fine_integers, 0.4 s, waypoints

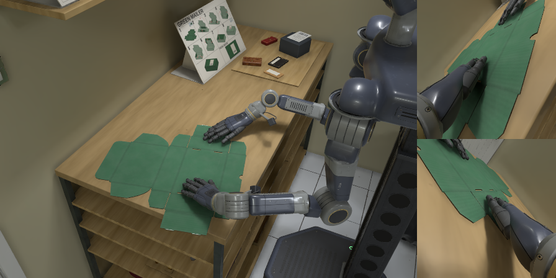R 491 -35 783, 18 16 -97, 69 68 24, 31, tips 56 104 74, 27 144 96, 5 155 100, -17 145 97, -39 121 88. L 431 292 783, 22 -12 -97, -84 49 -25, 30, tips 56 -104 74, 27 -144 96, 2 -155 100, -18 -145 97, -39 -121 88. Base. Camera 71 1046 1762, 33 -70 -64, -90 -43 0
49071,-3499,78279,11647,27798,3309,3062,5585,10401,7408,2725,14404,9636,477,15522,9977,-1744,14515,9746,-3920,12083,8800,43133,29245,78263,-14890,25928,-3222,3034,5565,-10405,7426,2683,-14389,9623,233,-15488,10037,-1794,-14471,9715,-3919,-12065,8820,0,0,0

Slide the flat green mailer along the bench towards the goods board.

44569,-9103,77555,13805,26960,2653,1562,5594,10445,7428,2621,14089,9966,377,14722,10877,-1761,14216,10085,-3898,12307,8542,43772,24111,77684,-12905,27515,-2902,1426,5505,-10357,7410,2832,-14025,10006,722,-14793,10658,-1636,-14251,10009,-3897,-12309,8541,-20,-2,0
